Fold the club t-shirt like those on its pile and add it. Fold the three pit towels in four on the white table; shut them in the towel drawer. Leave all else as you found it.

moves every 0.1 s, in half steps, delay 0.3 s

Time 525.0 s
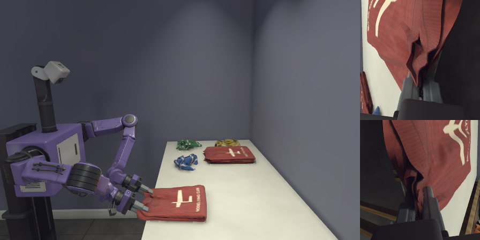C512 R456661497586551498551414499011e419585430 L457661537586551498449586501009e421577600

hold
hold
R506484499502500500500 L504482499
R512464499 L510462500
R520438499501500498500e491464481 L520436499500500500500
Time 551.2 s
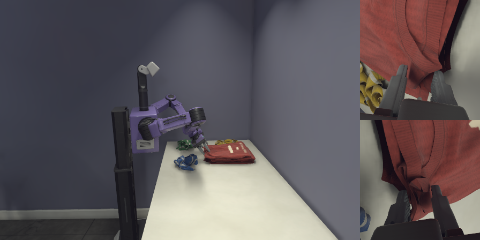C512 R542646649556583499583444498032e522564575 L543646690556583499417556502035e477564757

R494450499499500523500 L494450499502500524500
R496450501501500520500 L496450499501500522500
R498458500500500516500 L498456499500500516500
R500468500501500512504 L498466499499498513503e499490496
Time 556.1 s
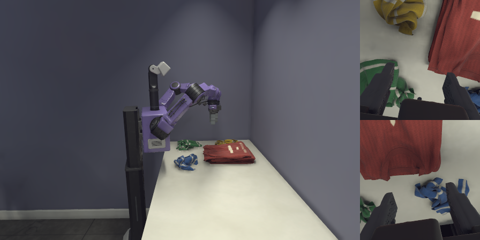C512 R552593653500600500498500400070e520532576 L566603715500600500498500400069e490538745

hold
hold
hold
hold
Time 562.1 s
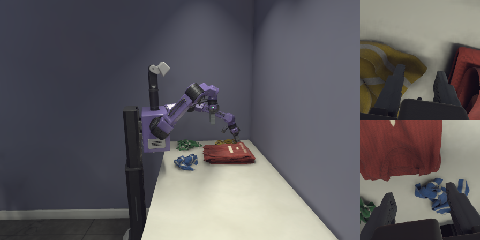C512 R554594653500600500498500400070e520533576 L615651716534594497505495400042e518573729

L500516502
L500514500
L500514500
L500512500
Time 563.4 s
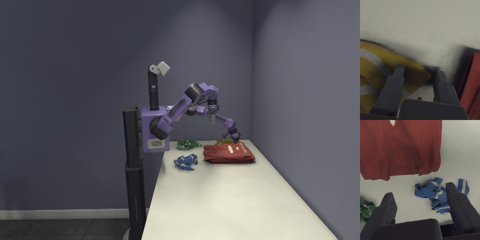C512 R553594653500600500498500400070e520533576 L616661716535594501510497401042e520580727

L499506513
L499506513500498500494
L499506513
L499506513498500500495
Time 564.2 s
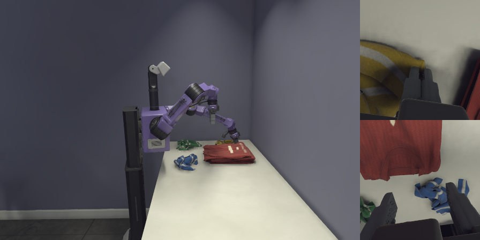C512 R553594653500600500498500400070e520533576 L616661719535594501510497401005e519580729

hold
L499506504
hold
hold
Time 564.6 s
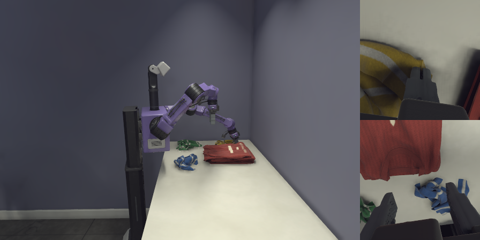C512 R553594653500600500498500400070e520532576 L616661720535594501510497401002e519579729

hold
R501498494501492496497 L497496507500500500500
R501496485500484492493 L495480512500500498500
R502492473501476485500 L488448517501500494500
R499488461502470483497 L480414519500500492500
R498486455502468483500 L472392519502500489500
R497486451502470483500 L467382518502500489500e448412551
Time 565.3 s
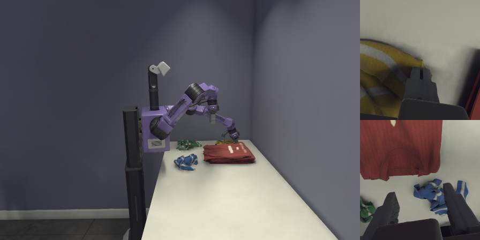C512 R554593652502600500502500400063e519532575 L616661721535594501510497401002e519578730

R499488453502470483500 L467382518501500487500e443414546
R501488454505470485500 L470382520502502483500e436418544
R500490457507470486500 L468380520504502481500e433420539
R498490457507472486497 L467380518504502481500e428428536
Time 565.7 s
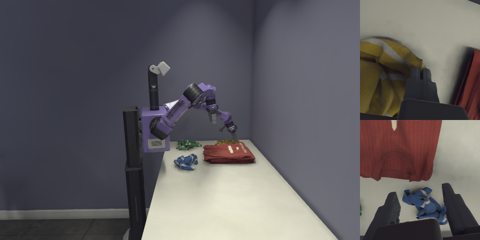C512 R553591645511599503519501402060e517533566 L612645725541591502510497401002e513564738

R498490457505476486500 L466378514504502481500e429436531
R499490459505478488500 L466380514502502483500
R499490461504478489500 L466380514502502483500
R499492461504478491500e487534446 L467382516502500483500
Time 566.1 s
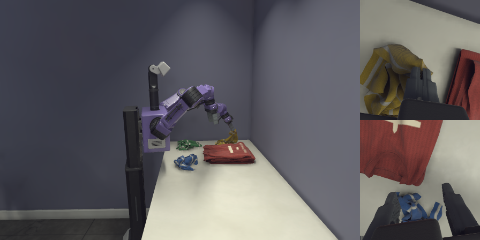C512 R553590638519598509536501407057e515536554 L607625728550586502509498400002e501551745

R499492461504480489500e487536446 L466380514504500483500
R497492464506480490497 L467380510505502485500
R499490463505480488497 L467378508505502485500e435474520
R500490465505478488500 L467380508502502483500
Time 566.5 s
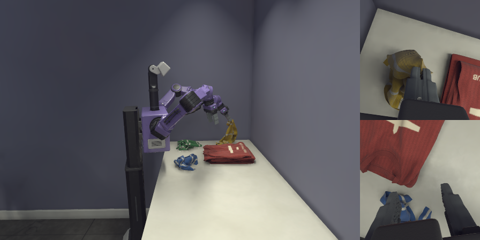C512 R553588631524596514548501412057e512541544 L601605730559581503508498400002e489542749

R500490467505478488500 L468378505502502483500
R499492469506476490500 L470378503502502481500
R499490471508476492500 L469378499502504481500e447488511
R499490471510476491500 L470378497502504481500e455502519
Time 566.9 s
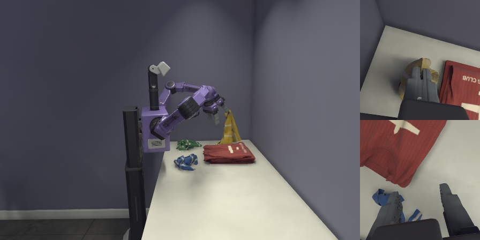C512 R553586625528594521558501419054e509547536 L595585732567574504507499400002e478536752

R499490471510476491500 L470378495502506481500e468518530
R500490473510476491497 L470376497501506479500e480530536
R500490475509476494500 L472376496499504480500e489534533
R498490476509476494500 L472376494499504480500e498530525
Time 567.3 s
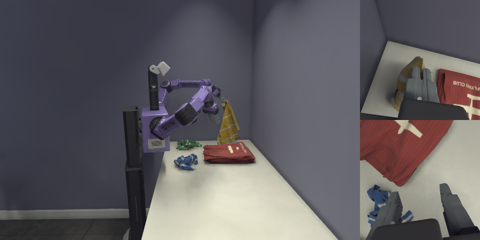C512 R553585620530591529569501428054e506554528 L590565732574567503505500400002e469534754

R498490476509476494500 L471378492499504480500e502522518
R500490475510476491500 L471376490501504479500e502510508
R499490478510476491500 L472376488501504479500e500496498
R499492480510476491500 L472380486501504479500e498486490
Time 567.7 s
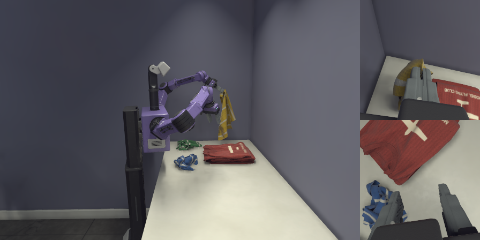C512 R553583616529588537577501437051e502561523 L586547731581559501502499400002e467539760

R500492484509480494500 L478400485500504484500e502488489
R501494487505484495500 L483426488499504488500e507494494
R501496494503492497500 L492456494e508500498
hold
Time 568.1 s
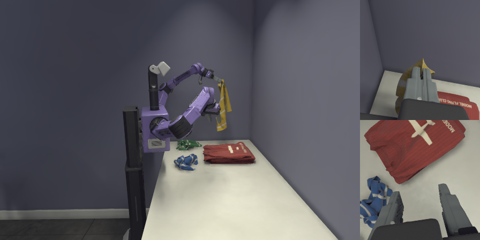C512 R553582612527584546586501448051e498566519 L581526730587549500500500400002e467539760

hold
hold
hold
L498500499
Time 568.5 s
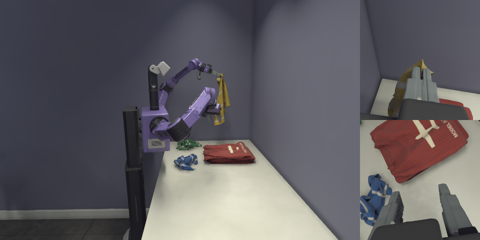C512 R553581610526582551590500456051e496569518 L579514728590543498498499400002e468539759

hold
hold
hold
hold
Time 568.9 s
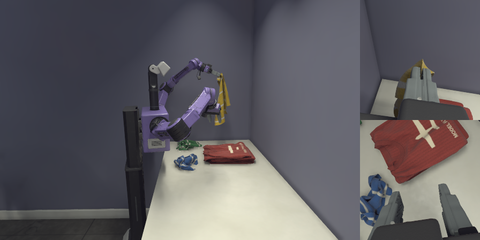C512 R553581610526582551590500456051e496569518 L579514728590543498498499400002e468539759

hold
hold
hold
hold
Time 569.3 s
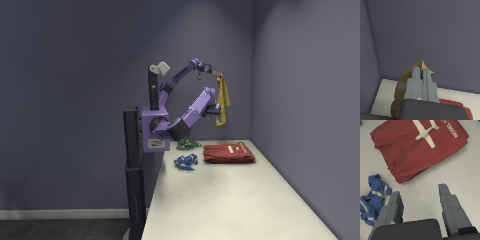C512 R553581610526582551590500456051e496569518 L578514728590543498498499400002e468539759

hold
hold
hold
hold
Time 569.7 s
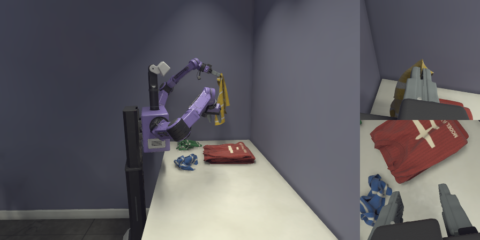C512 R553581610526582551590500456051e496569518 L578514728590543498498499400002e468539759

hold
hold
hold
hold
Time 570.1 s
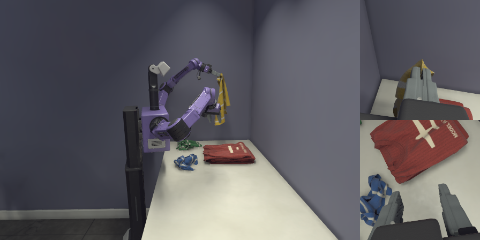C512 R553581610526582551590500456051e496569518 L578514728590543498498499400002e468539759

hold
hold
hold
hold
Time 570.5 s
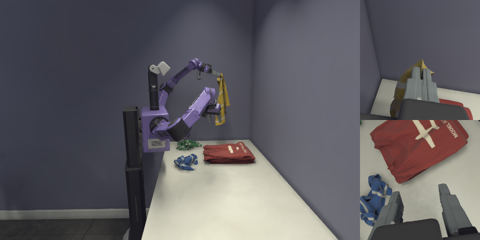C512 R553581610526582551590500456051e496569518 L578514728590543498498499400002e468539759

hold
hold
hold
hold
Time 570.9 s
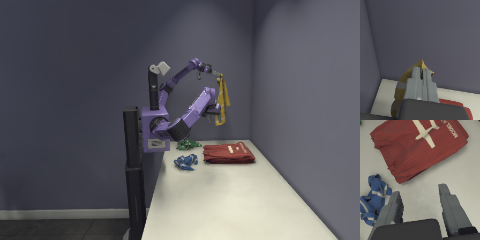C512 R553581610526582551590500456051e496569518 L578514728590543498498499400002e468539759

hold
hold
hold
hold
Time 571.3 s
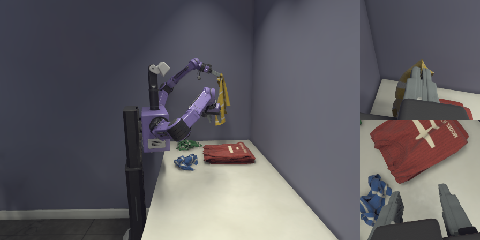C512 R553581610526582551590500456051e496569518 L578514728590543498498499400002e468539759

hold
hold
hold
hold
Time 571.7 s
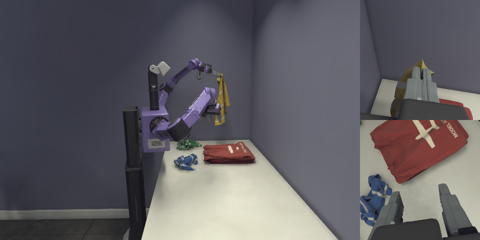C512 R553581610526582551590500456051e496569518 L578514728590543498498499400002e468539759

hold
hold
hold
hold
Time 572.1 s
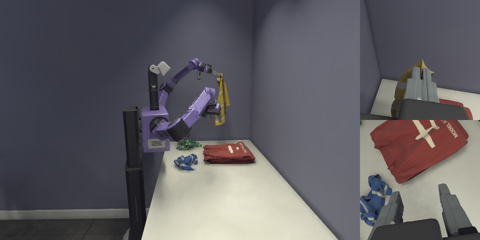C512 R553581610526582551590500456051e496569518 L578514728590543498498499400002e468539759

R500502500502500500503 L504504483502502500500
R500506500505500497509 L506508464500504502500
R500510498509500496500 L511516436501506506500
R500514498511498495507 L513520417502506508500
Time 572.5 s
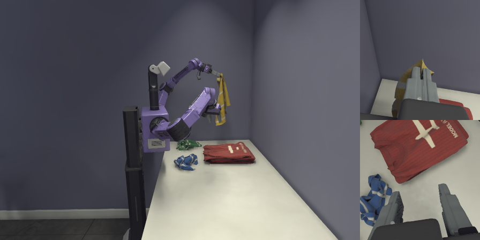C512 R553581610526582551590500456051e496569518 L578514728590543498498499400002e468539759

R500514498513498495500 L515522406502508510500
R500514498513500493507 L516524402502508510500e530476462
R498514500513500493500 L516524404500508510500e533478459
R498514500513500493506 L516526404500508508500e535480457
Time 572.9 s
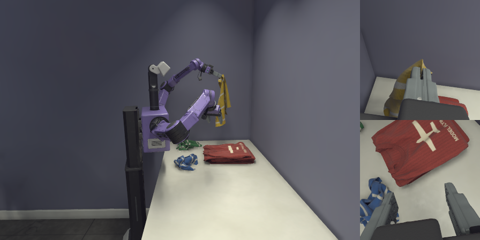C512 R553582610527579555590500456067e494571516 L580516717589546496495500400002e469536756

R498516500513500495500 L514524404500508508500e533480455
R500516498515500494507 L514524402502508508500e534480453
R500514498515500494500 L514524402502508510500
R500514498513500493503 L514524404502508510500
